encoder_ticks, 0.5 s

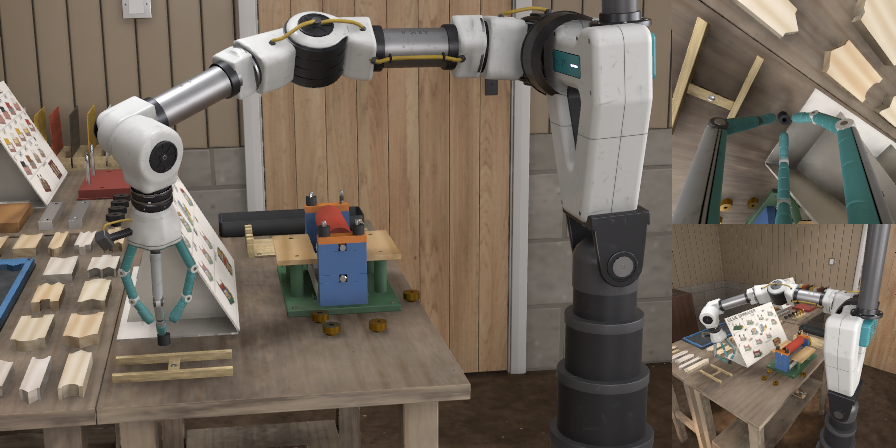R joints 98 3 -124 43 -74 81 -53, 689 -61 43, 0 -27 -96, 0 -96 27, 28, tips 0 -20 200, 17 10 200, -17 10 200. Torso joints 330. Base. Camera 634 1594 588, -13 -96 -24, -99 14 -2
3165,2082,636,2533,1205,2970,1440,28,0,-20,200,17,10,200,-17,10,200,330,0,0,2048

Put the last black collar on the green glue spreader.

3142,2084,631,2523,1197,2950,1436,28,0,-20,199,18,10,200,-17,10,200,330,0,0,2048
